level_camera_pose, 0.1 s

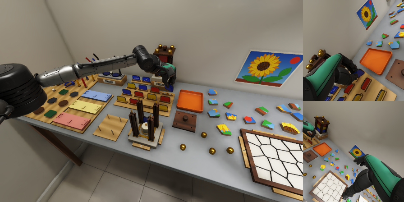R 410 45 189, 0 100 1, 16 -1 99, 96, tips 15 -12 123, 21 106 124, 4 106 125, -13 107 122, -28 104 102. L 75 336 477, 12 98 14, -70 19 -69, 0, tips 15 -39 124, 24 -54 125, 6 -54 125, -10 -42 56, -22 -41 52. Base. Head 9 33. Camera 463, -2 68 73, 100 2 0
R602511297500600501516499599096t500500500i500500500m500500500r500500500l500500500 L519584369512598514430519431000t500500500i500500500m500500500r500500500l500500500 B500500500 E500500

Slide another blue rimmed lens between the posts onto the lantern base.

L516575355511599506410513458000t501489496i498505498m500504498r500499499
